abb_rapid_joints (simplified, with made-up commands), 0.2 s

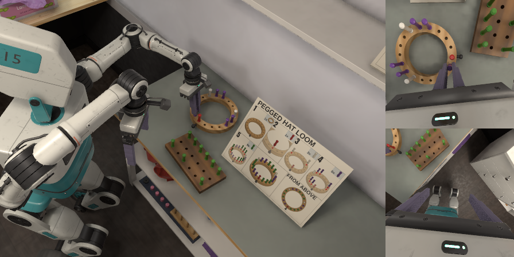R joints 149 10 -112 77 -32 98 -120, 371 -25 317, 0 0 -100, 0 -100 0, 128. L joints 105 66 -98 95 95 -85 2, 501 373 65, 16 -7 -98, -45 -89 -1, 14. Torso joints 213. Base. Camera 590 -592 1178, -6 61 -79, 98 19 8
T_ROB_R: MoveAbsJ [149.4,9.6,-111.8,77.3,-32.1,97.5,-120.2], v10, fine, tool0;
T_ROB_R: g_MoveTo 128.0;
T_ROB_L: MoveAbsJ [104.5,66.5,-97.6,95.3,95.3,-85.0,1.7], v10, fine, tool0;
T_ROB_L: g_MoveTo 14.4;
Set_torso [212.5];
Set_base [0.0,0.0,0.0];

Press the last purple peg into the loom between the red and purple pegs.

T_ROB_R: MoveAbsJ [149.2,9.4,-111.9,77.0,-32.1,97.7,-120.4], v10, fine, tool0;
T_ROB_L: MoveAbsJ [103.2,66.7,-98.0,95.6,94.8,-83.7,1.6], v50, fine, tool0;
T_ROB_L: g_MoveTo 0.4;
Set_base [-0.1,0.0,0.0];
